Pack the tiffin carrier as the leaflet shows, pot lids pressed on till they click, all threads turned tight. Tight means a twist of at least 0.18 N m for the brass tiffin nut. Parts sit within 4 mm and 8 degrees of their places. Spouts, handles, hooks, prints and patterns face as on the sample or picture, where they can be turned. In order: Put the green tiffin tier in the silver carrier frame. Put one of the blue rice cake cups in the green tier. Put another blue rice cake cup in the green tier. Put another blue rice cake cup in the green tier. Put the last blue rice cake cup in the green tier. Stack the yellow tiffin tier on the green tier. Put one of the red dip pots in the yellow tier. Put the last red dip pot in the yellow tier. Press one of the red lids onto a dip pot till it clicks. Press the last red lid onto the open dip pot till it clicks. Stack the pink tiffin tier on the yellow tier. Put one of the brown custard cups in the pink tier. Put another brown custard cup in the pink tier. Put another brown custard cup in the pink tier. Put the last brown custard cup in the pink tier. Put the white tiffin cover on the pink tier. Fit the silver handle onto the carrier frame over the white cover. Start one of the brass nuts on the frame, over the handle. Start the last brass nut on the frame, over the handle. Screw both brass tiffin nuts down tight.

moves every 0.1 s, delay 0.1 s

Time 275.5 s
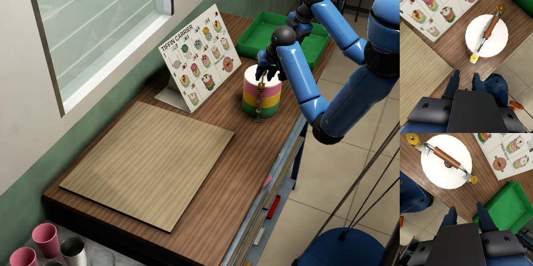C543 R589758646478596516453475585056e655741591 L558758593484592536599513510032e599746512

hold
hold
hold
L500499499
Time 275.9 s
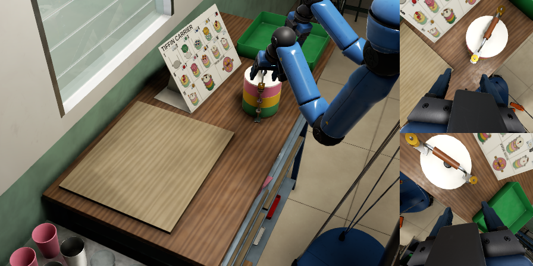C543 R589758646478596516453475585070e655741591 L558758593484591537599513510070e599747511

hold
hold
hold
hold
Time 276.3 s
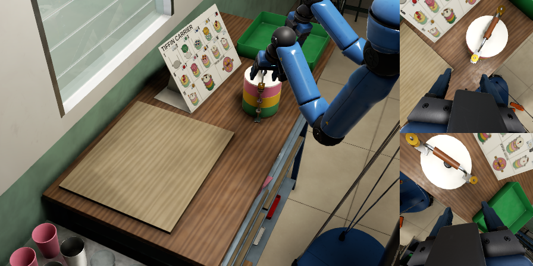C543 R589758646478596516453475585070e655741591 L558758593484591537599513510070e599747511

hold
hold
hold
hold
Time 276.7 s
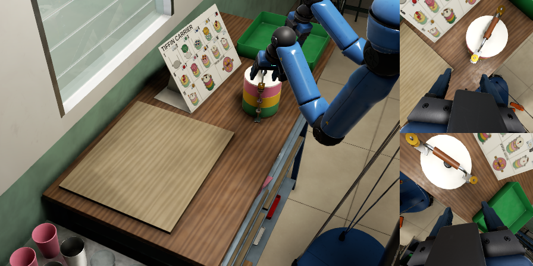C543 R589758646478596516453475585070e655741591 L558758593484592537599513510070e599747511

hold
hold
hold
hold
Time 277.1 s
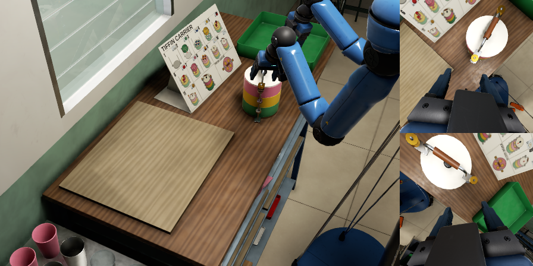C543 R589758646478596516453475585070e655741591 L558758593484592537599513510070e599747511

done
